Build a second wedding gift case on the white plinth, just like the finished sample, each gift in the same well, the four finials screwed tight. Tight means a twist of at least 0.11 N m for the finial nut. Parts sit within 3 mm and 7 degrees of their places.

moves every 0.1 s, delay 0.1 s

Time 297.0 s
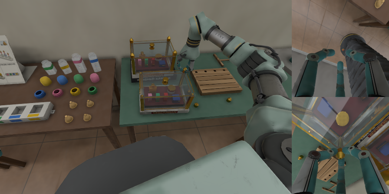C552 R555616390501600500477500597018t500483645i515505645m486511645e592566331 L395590265500600500546500589035t500525646i521487647m478487647e356539207

hold
R500498498i472493483m521478482
hold
Ri471494483m521477482
Rt500509496i485495493m513489493
Rt500499500i500499500m501500500
Rt500498500i501501500m499501500
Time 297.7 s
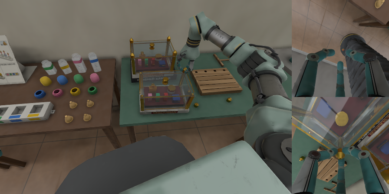C552 R555616389501600500479500598018t500483645i515505645m486512646e592566331 L395590265500600500546500589035t500525646i521487647m478487647e356539207

Rt500497500i502501500m498501500
Rt500497500i502502499m498500499
hold
Rt500499500i502501500m499500499
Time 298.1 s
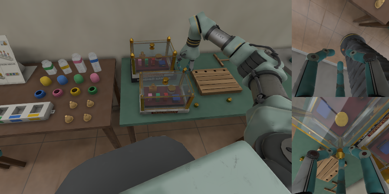C552 R555615389500600500479500598024t500480645i517506646m483514646e592566331 L395590265500600500546500589035t500525646i521487647m478487647e356539207

hold
R500499499500498500500
R500499499500494500500
R500499499500487500500t500499500i502502500m499499500
R500499499500479500500
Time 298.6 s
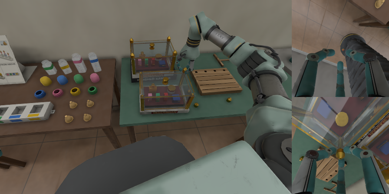C552 R555615389501600500478500597027t500479645i519507645m482514646e592566331 L395590265500600500546500589035t500525646i521487647m478487647e356539207

R501499499500473500500
R501499499500469500500
R501499499501471501500t500506501i493499501m504495501
R501500499500476500500t500509501i491498501m507493501
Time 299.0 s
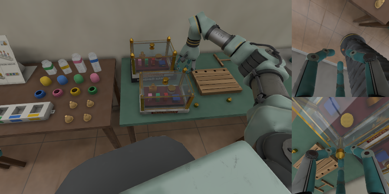C552 R555615389501600500454501589029t500478645i521509645m481513646e593565331 L395590265500600500546500589035t500525646i521487647m478487647e356539207

R501500499500484500500t500509501i490497501m508494501
R500500499500491500500t500502498i496498497m506496496
R500501499500498500500t500510493i487492490m517490488
R500501500500504500500t500518487i478486481m527485479
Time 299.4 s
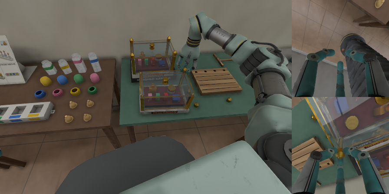C552 R555615390500600500436500577020t500483648i515509647m483510648e593564331 L395590265500600500546500589035t500525646i521487647m478487647e356539207

R500499499500509500500t500513492i484491489m521489487
R500498499500512500500t500512493i486493491m518491489
R500498499500513500500t500512494i486494492e498507499
R500498499500513500500m517489490
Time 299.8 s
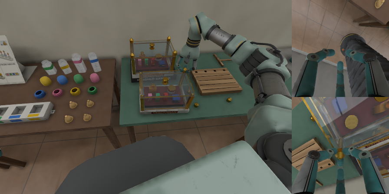C552 R555616389501600500441500581019t500483645i515507644m484510645e593564331 L395590265500600500546500589035t500525646i521487647m478487647e356539207

R500498499500513500500
R499498499500513500500t500514493i482493490m518486488
R499498498500514500500t500516491i479492487m520484485
R500498498501514500500t500518490i476491485m522482483
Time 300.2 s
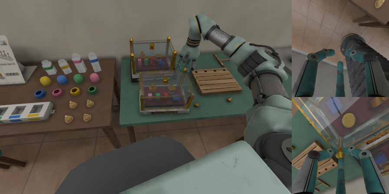C552 R555615390501600500453500588019t500483645i516505645m486511645e592566331 L395590265500600500546500589035t500525646i521487647m478487647e356539207

R500498498501514500500i476492485
R500498499500513501500i476493486m521481483
R499498499500513500500i475494486m520480483
R499498499500513500500
